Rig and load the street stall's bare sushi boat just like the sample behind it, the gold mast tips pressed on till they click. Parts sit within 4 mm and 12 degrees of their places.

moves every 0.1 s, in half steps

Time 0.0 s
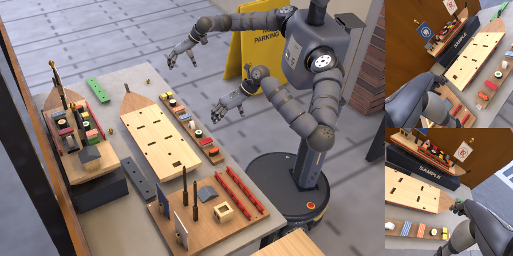C542 R487733618500600500401500485096t515488623i521606624m504606625r487607622l472604602e540714692 L534733525500600500599500515096t515512623i521394624m504394625r487393622l472396602e608715472

Rt500501500i500499500m500499500r500499500
R500492500t500509501i500491501m500491500r500491500l500493504
R500478500t500511501i500487501m500488500r500488500l500491505
R500470500t500515501i500486501m500488500r500488500l501491504
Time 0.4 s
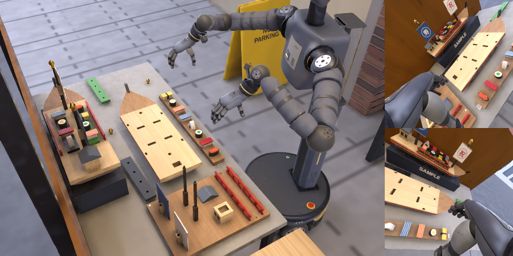C542 R487731618500600500401500485087t515495624i521597625m504599625r488599622l472599605e540713692 L534733526500600500599500515096t515512623i521394624m504394625r487393622l472396602e608715472

R500472500t500513500i500488500m500488500r500488500l501490504
R502482501t500507501i500497500m500498500r500493500l500495502
Rt501525498i500487499m500492499r500494500l500494502
R500498500t500502500i500499500m500499500
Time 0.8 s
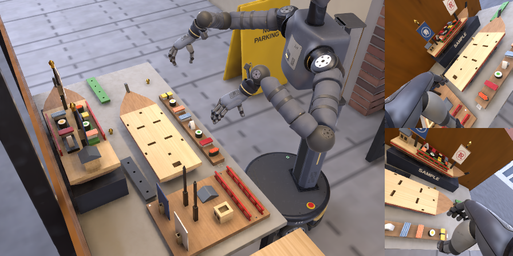C542 R488726618500600500401500485063t515510625i521586626m504590625r488588622l472590609e539711691 L534733525500600500599500515096t515512623i521394624m504394625r487393622l472396602e608715472

Rt501519498i500490500m500494500
Rt499490500i500504500m500498500
Rm500498500
R500502497498500499500
